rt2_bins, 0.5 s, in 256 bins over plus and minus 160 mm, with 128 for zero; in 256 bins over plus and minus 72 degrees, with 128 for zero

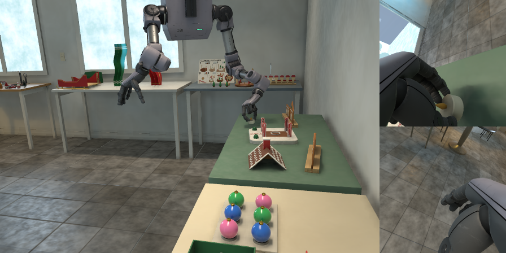R 571 -423 1040, 17 -1 -99, -57 -82 -9, 96, tips 15 -12 123, 26 105 124, 5 106 125, -16 106 122, -40 102 103. L 390 250 848, 29 4 -96, -12 99 0, 29, tips 14 -22 124, 22 -68 126, 5 -65 124, -11 -40 60, -27 -38 54. Base. Camera 2006 -517 1299, -94 23 -26, 26 97 -5

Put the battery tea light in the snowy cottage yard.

0 128 128 128 128 128 128 0 128 128 128 128 128 128 128 128 128 128 128 128 128 128 128 128 128 133 128 128 128 218 129 127 128 128 129 128 128 128 128 128 127 127 128 127 126 128 128 128
